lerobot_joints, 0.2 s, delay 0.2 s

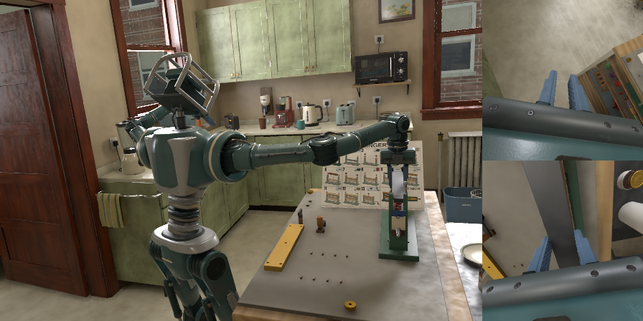R joints 98 69 -89 50 -93 98 -42, 450 -633 213, 1 0 -100, 38 -93 0, 37. L joints 119 73 -92 95 -86 75 10, 531 392 386, 63 -16 -76, -25 -97 0, 20. Torso joints 488. Base. Camera -847 -1153 655, 69 68 -23, 68 -73 -10
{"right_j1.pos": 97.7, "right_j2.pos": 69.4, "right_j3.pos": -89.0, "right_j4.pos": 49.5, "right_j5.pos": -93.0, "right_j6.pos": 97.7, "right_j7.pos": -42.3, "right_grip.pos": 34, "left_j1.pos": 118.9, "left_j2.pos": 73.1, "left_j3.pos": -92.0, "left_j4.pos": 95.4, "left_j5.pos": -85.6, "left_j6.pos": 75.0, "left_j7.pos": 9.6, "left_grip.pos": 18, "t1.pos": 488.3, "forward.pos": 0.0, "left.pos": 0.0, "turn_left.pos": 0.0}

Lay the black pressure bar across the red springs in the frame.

{"right_j1.pos": 97.7, "right_j2.pos": 69.7, "right_j3.pos": -89.0, "right_j4.pos": 49.8, "right_j5.pos": -93.0, "right_j6.pos": 97.7, "right_j7.pos": -42.3, "right_grip.pos": 69, "left_j1.pos": 118.9, "left_j2.pos": 73.1, "left_j3.pos": -92.0, "left_j4.pos": 95.4, "left_j5.pos": -85.6, "left_j6.pos": 75.0, "left_j7.pos": 9.6, "left_grip.pos": 18, "t1.pos": 488.3, "forward.pos": -0.2, "left.pos": -0.2, "turn_left.pos": 0.0}
